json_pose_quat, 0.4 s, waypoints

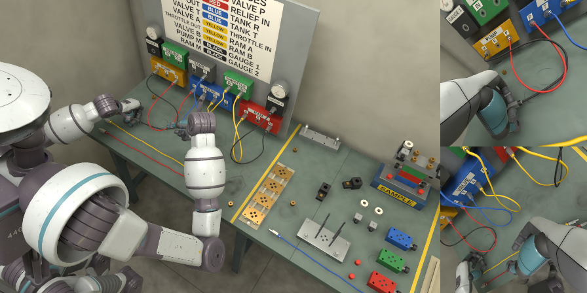R 580 -13 969, -14 90 -41, 39 -33 -86, 15, tips 21 33 153, 23 83 155, 9 54 93. L 618 272 799, 4 0 -100, -98 -20 -4, 3, tips 24 -40 132, 27 -73 134, 9 -53 89. Base. Camera -68 -651 2067, 50 32 -80, 56 -83 2
{"right": {"position": [0.580, -0.013, 0.969], "rotation": [0.542, -0.813, -0.206, -0.051], "gripper": 0.015, "thumb": [0.021, 0.033, 0.153], "index": [0.023, 0.083, 0.155], "middle": [0.009, 0.054, 0.093]}, "left": {"position": [0.618, 0.272, 0.799], "rotation": [0.012, -0.774, 0.633, -0.014], "gripper": 0.003, "thumb": [0.024, -0.040, 0.132], "index": [0.027, -0.073, 0.134], "middle": [0.009, -0.053, 0.089]}, "base": [0.000, 0.000, 0.000]}

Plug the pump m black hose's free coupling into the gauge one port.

{"right": {"thumb": [0.022, 0.033, 0.153], "middle": [0.009, 0.054, 0.092]}, "left": {"gripper": 0.000, "thumb": [0.025, -0.049, 0.129], "index": [0.029, -0.063, 0.130], "middle": [0.009, -0.054, 0.084]}}
